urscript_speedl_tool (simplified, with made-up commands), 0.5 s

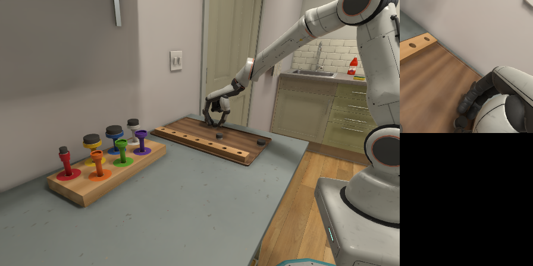R 84 361 984, -3 100 2, -86 -3 51, 27, tips 22 43 175, 33 91 177, 8 91 177, -14 57 93, -30 55 84. Base. Camera 1248, 1 39 92, 100 -3 0

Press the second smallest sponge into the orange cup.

speedl(in_tool([0.000, 0.000, 0.004, 0.00, 0.00, 0.00]), a=5)
rq_move(216)
set_thumb([-0.002, -0.014, 0.007])
set_index([0.002, -0.002, 0.003])
set_middle([0.000, 0.000, 0.005])
set_ring([0.000, 0.000, 0.007])
set_little([-0.001, -0.001, 0.006])
set_base([0.000, 0.000, 0.000])
